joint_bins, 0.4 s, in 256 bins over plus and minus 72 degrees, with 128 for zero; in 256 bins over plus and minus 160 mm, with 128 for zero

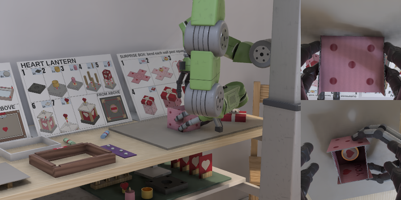R joints -18 -20 68 62 118 152 -37, 435 -76 130, -8 0 -100, -99 14 8, 110, tips 18 -64 147, 18 62 147, -18 62 147, -18 -62 147. L joints -65 -13 -2 104 101 81 144, 403 -34 42, 85 1 -53, -1 100 0, 87, tips 19 53 147, 18 -50 147, -18 -49 147, -18 53 147. Torso joints 748. Base. Camera -917 1236 504, 76 -62 -20, -63 -78 0

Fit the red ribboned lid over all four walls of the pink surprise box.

150 113 128 145 133 119 143 248 128 127 128 128 129 128 128 129 128 128 127 128 128 128 128 128 128 127 128 145 128 128 128 128 128 128 128 128 128 128 128 128 128 128 128 128
